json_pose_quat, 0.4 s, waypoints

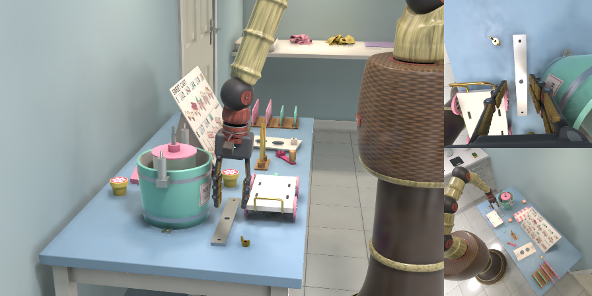R 581 335 74, 5 0 -100, 99 -13 5, 54. Base. Camera 543 1639 662, 4 -94 -33, -100 -5 0
{"arm": {"position": [0.581, 0.335, 0.074], "rotation": [0.019, 0.752, 0.659, 0.018], "gripper": 0.054}, "base": [0.000, 0.000, 0.000]}

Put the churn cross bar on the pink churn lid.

{"arm": {"position": [0.592, 0.336, 0.022], "rotation": [0.019, 0.749, 0.662, 0.017]}}
